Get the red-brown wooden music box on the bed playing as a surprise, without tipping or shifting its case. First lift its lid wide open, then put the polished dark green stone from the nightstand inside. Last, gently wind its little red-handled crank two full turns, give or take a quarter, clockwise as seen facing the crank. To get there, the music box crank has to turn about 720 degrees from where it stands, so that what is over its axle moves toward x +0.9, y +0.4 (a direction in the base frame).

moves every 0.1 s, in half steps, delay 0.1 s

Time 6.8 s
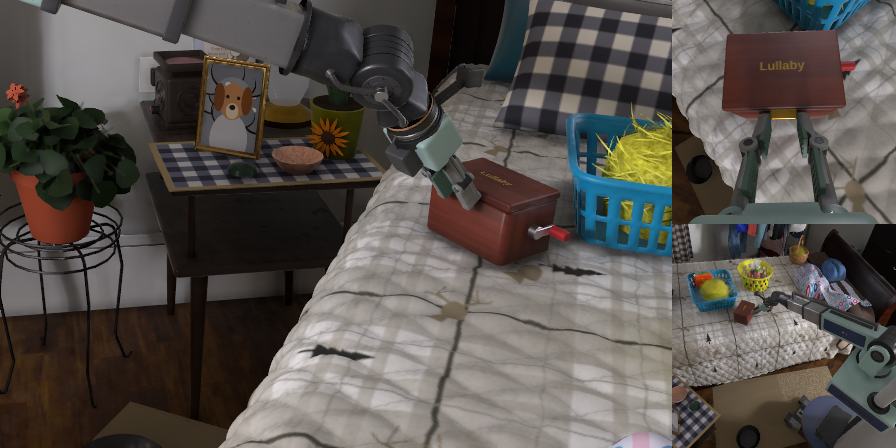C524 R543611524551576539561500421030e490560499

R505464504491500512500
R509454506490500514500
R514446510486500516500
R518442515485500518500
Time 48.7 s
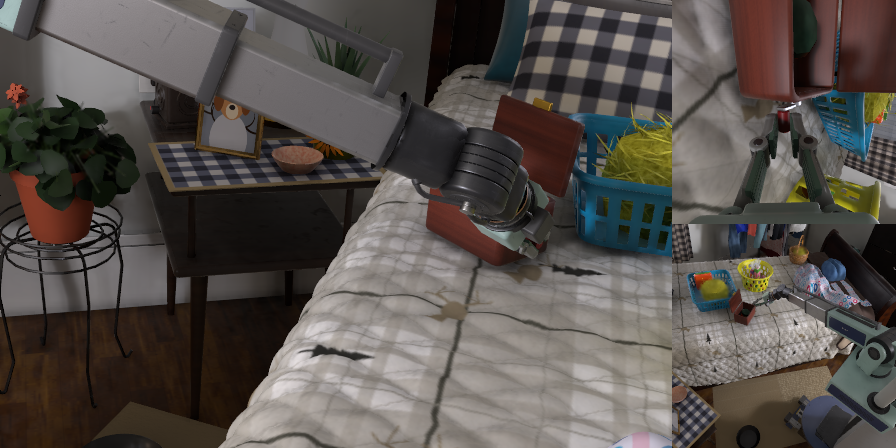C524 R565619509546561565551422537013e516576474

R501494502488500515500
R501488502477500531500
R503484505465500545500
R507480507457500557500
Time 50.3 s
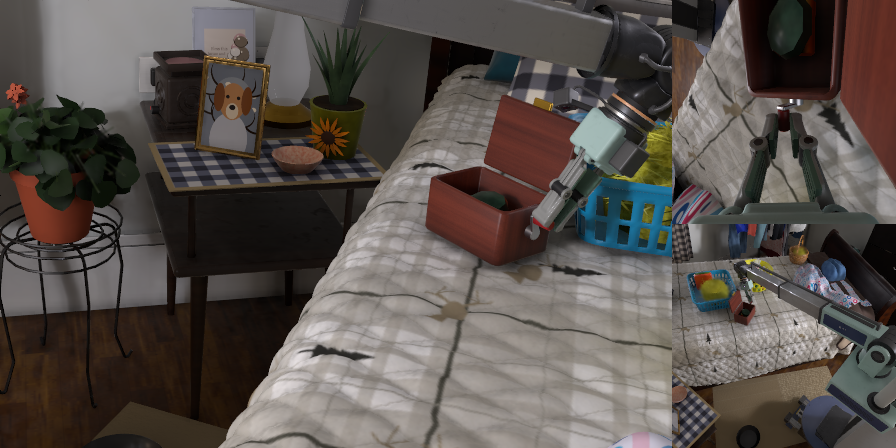C524 R572613514449586492571547552013e577560515

hold
hold
hold
R500504500
R498508501
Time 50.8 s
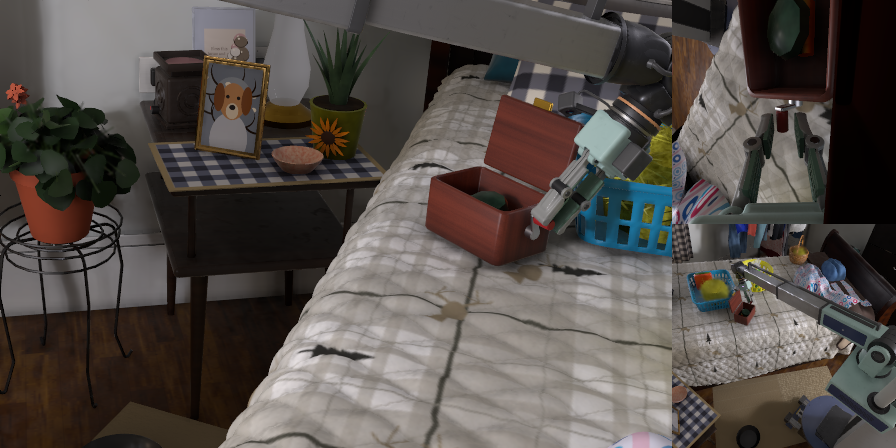C524 R572613515446583489569552551024e579561517

R505508504502500499500
R511504510503500498500
R517498513504500495500
R518496515505500492500
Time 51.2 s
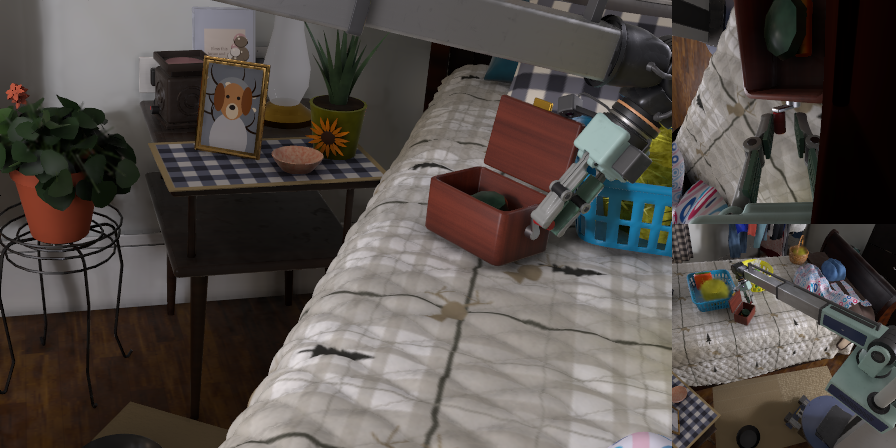C524 R573614515446583490569551551024e579562517

R518500515505500492500
R517502513505500492500
R517504513506500494500
R517508513507500493500
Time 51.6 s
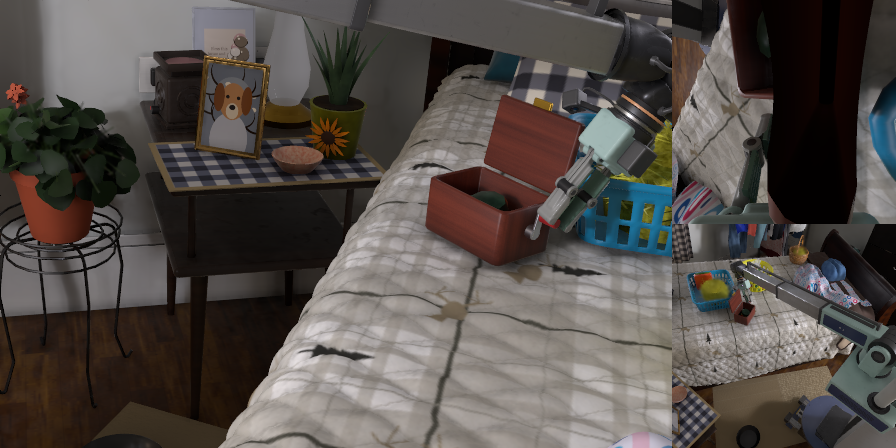C524 R575613517449586492571547552024e580560518

R515512512508500490500
R514516510509500488500
R510520508509500485500
R508522505511500484500
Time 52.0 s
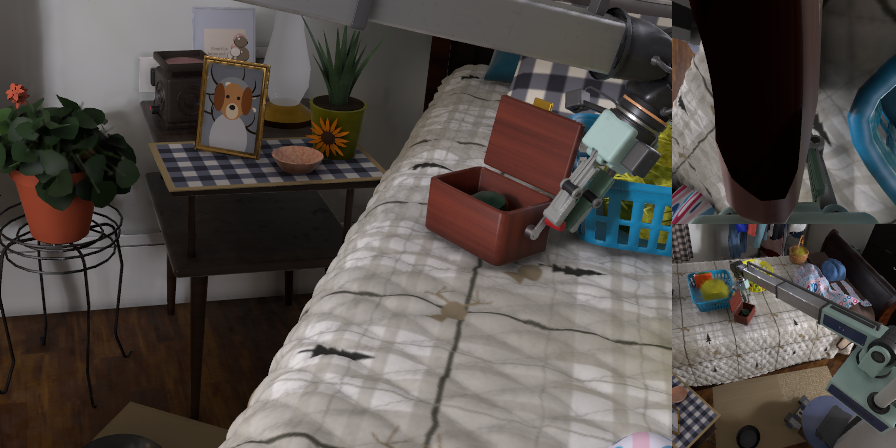C524 R577615519453588495573542554024e580560518

R504524502511500484500
R503524501512500485500
R501518502
hold
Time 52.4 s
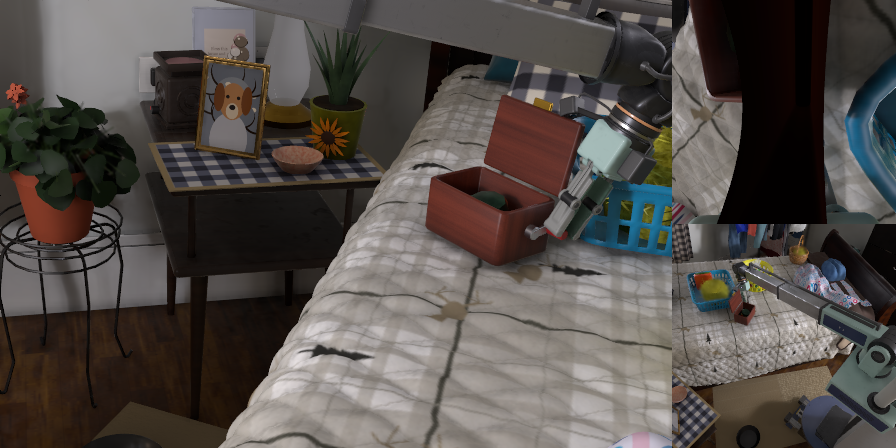C524 R578618520461592500576532556024e577561516

R501506502
hold
hold
hold
R500484500502500496500
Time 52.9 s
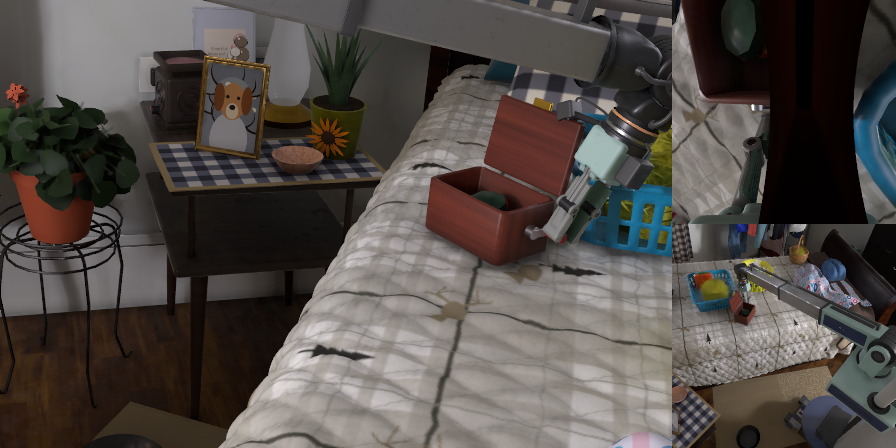C524 R578620519462593502577530557024e575562514

R499466498505500492514
R494444490510500486500
R486432481515500482532
R480426472519500477500
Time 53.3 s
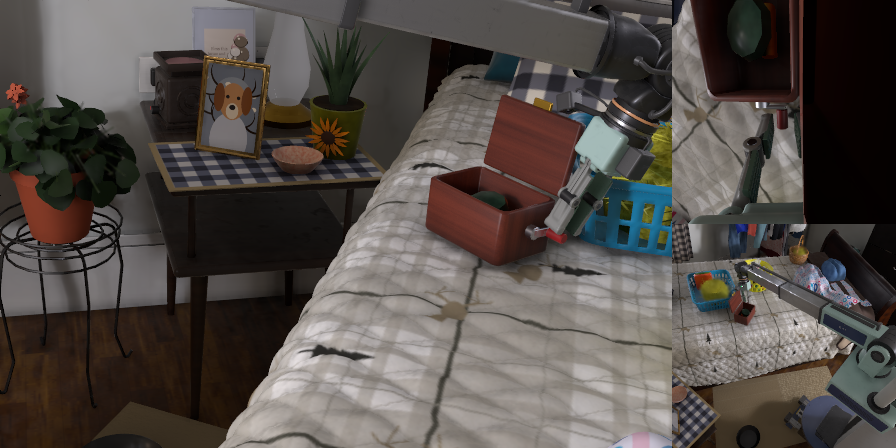C524 R578615519466594504578526558025e573558513

R476424465519500474529
R478426464519500474500
R479434466516500476500
R486456478511500484500
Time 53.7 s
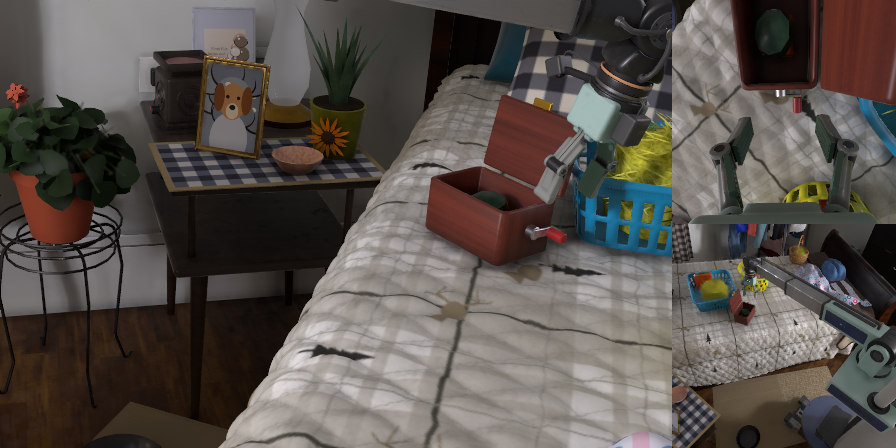C524 R575603514479597515580509559070e562545503

R493476488
hold
hold
hold
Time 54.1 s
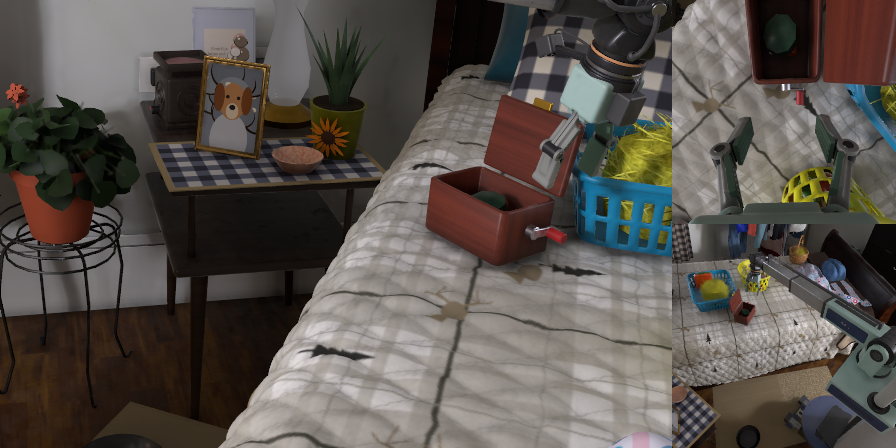C524 R573597511486597519580500560070e556540498

hold
hold
hold
hold
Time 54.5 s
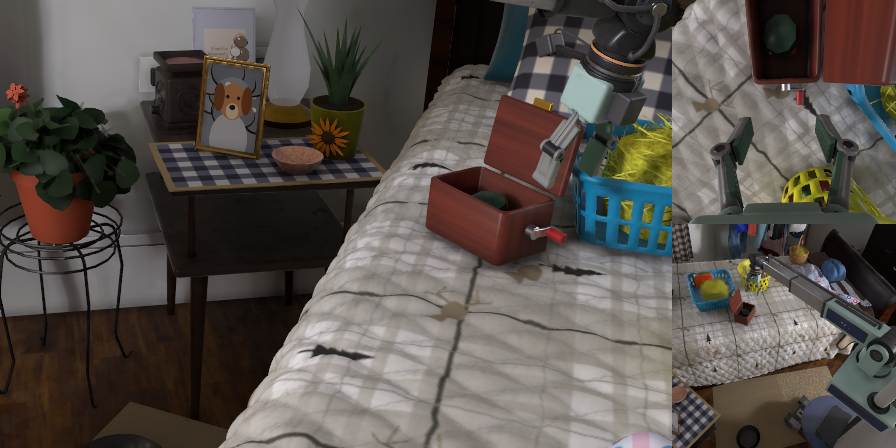C524 R573597511486597519580500560070e556540498

hold
hold
hold
hold
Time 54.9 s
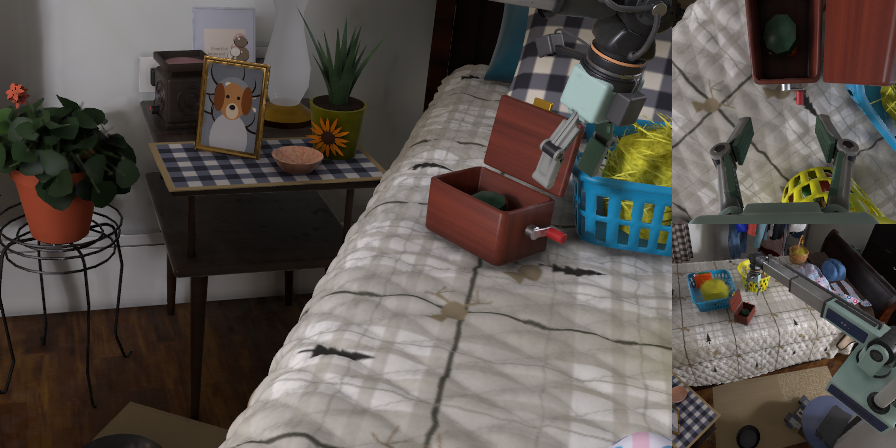C524 R573597511486597519580500560070e556540498

done
